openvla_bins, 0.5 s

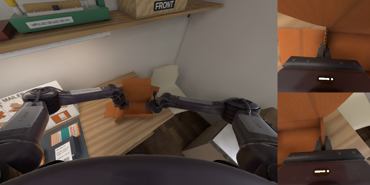R 101 103 764, -1 9 100, 100 -1 1, 9. L -124 119 785, 1 37 93, 100 -1 -1, 2. Base. Head 0 52. Camera 707, 0 -62 -78

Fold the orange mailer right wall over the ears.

125 141 142 128 128 128 16 129 128 127 128 128 128 0 128 128 128 128 128
